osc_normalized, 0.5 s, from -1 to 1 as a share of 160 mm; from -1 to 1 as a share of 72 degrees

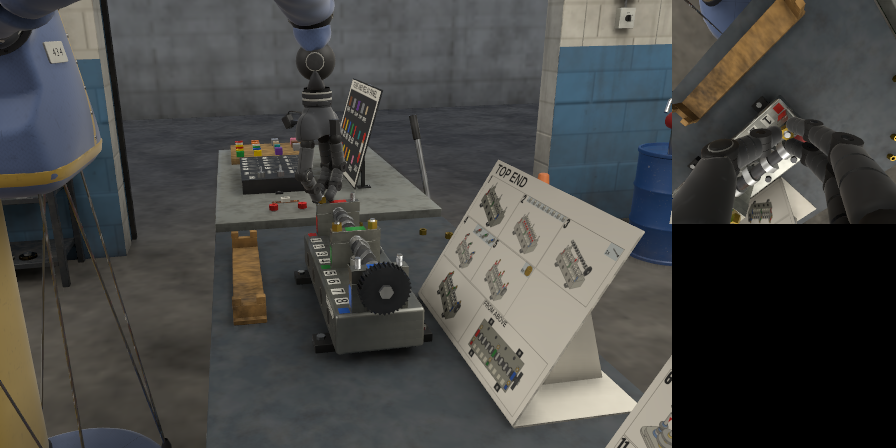R 661 -121 181, 1 0 -100, 67 74 1, 4, tips 0 -14 176, 15 12 178, -15 12 178. Base. Camera 561 -1335 513, 10 94 -31, 99 -11 -2

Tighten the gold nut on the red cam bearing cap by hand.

[-0.001, 0.014, 0.007, 0.002, 0.001, -0.512, 0.97, 0.000, -0.017, 0.004, 0.000, 0.006, 0.005, 0.000, 0.017, 0.009, 0.000, 0.000, 0.000]
